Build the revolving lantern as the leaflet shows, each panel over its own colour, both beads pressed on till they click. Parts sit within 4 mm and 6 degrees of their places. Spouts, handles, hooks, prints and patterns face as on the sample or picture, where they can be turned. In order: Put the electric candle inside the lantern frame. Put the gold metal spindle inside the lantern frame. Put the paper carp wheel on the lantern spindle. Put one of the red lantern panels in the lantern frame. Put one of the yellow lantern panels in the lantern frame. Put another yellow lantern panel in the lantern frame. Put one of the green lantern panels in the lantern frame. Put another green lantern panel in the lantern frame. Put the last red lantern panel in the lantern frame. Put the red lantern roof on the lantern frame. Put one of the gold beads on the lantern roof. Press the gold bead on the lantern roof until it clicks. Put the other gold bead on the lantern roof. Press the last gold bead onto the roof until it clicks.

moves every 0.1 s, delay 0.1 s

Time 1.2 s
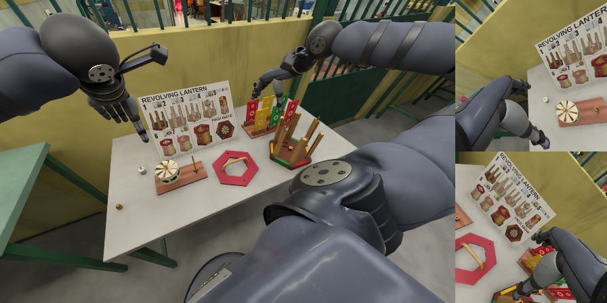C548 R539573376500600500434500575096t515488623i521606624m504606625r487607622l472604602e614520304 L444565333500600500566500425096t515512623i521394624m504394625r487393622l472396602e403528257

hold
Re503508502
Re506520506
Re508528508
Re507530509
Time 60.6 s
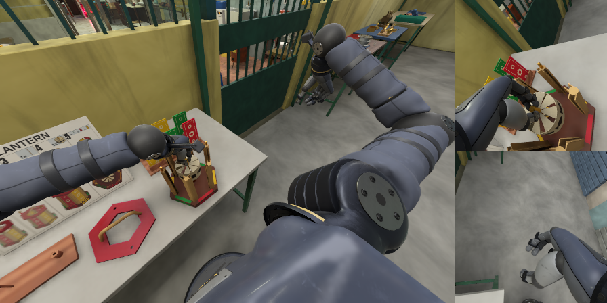C548 R580581391471595509593526528036t515521624i524572625m506572625r490540566l479539560e614559319 L468606337500600501493501400005t515465624i524445626m506445625r490458556l478459551e402550262

hold
L501502502
L500502502
L500502502
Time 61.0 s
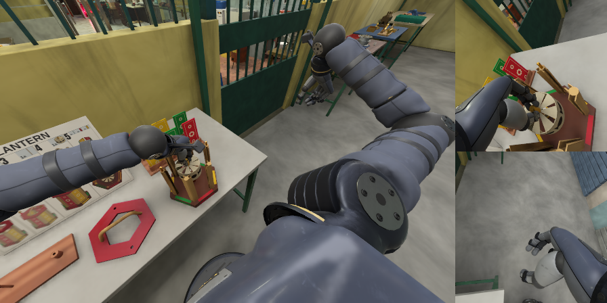C548 R580581391471595509593526528036t515521624i524572625m506572625r490540566l479539560e614559319 L468607338500600500493500400005t515465624i524445626m506445625r490458556l478459551e403551262

L500502502
hold
L500501501
hold
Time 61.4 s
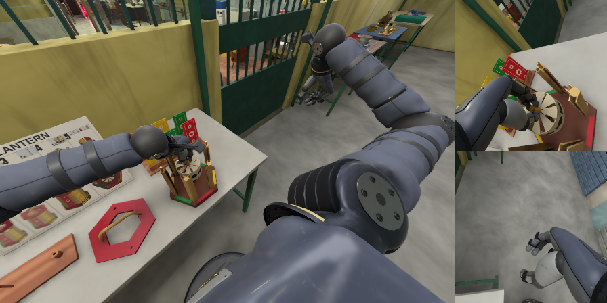C548 R580581391471595509593526528036t515521624i524572625m506572625r490540566l479539560e614559319 L468608338500600500493500400005t515465624i524445626m506445625r490458556l478459551e403552262

Lt502491497i499505498m500504498r500499500l500499500
Lt501497499i500502499m500501499
Lt500501500i500499500m500499500r500501500l500501500
Lt500502500i500498500m500498500r500501500l500501500
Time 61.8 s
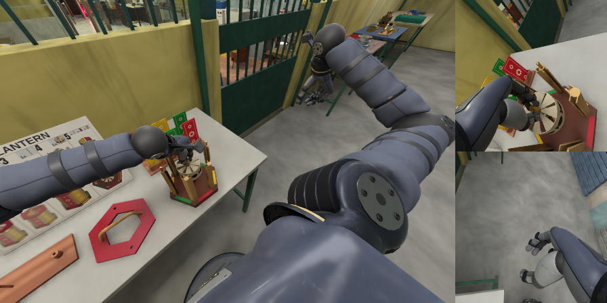C548 R580581391471595509593526528036t515521624i524572625m506572625r490540566l479539560e614559319 L468608339500600500493500400007t516466624i524444626m506444625r490457556l478458551e403552262

Lt500503500i500497500m500497500
Lt500504500i500496500m500496500
Lt500507500i499490500m500491500r500500503l501501503
Lt500504500i499492500r500501503
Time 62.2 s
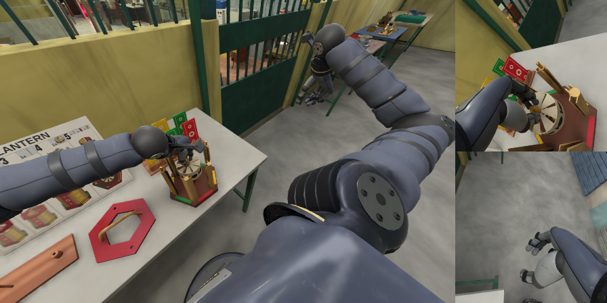C548 R580581391471595509593526527036t515521624i524572625m506572625r490540566l479539560e614559319 L468608339500600501493501400014t515470624i524441626m506440625r490458556l478459551e403552262

Lr500501507l501501506
hold
Ll500501503
Lr500500502l500500502
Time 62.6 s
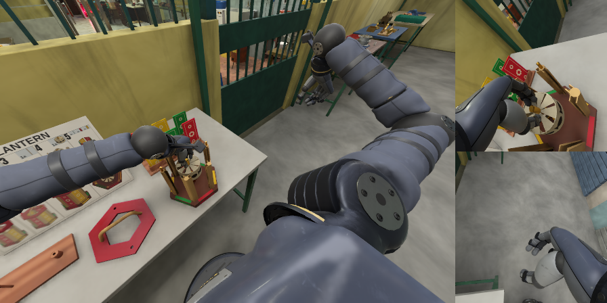C548 R580581391471595509593526527036t515521624i524572625m506572625r490540566l479539560e614559319 L468608339500600501493501400024t515473624i523434626m506434625r490460563l479461557e403552262

Lr500500502l500500502
hold
Lr500500502
R499500500t500505500i500496500m500496500 L500499500
R492500500500496500500i500490500m500495500 L500492500
R483500501500492499500t500505500i500495500m500495500 L499484499
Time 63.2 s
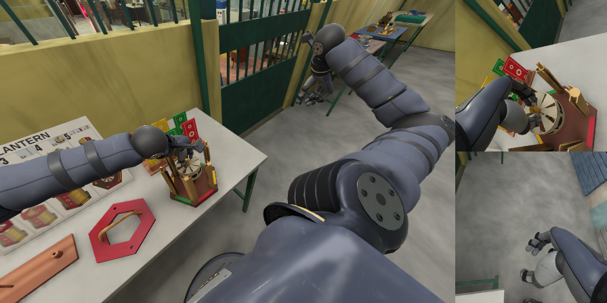C548 R580581391471595509592526528033t515523624i524571625m506570625r490540566l479539560e613559319 L468608339500600500493500400024t515473624i523434626m506434625r490460566l478461559e403552262

R469499502500485498500t500505500i499494500m500495500 L496476497
R457499502499480497500t500504500m500495500 L492472494500499500500
R449499502499477497500t500504500 L481473487500496500500
R447500502500475497500t500503499i500498499r500500499l500500499 L470477479500495500500
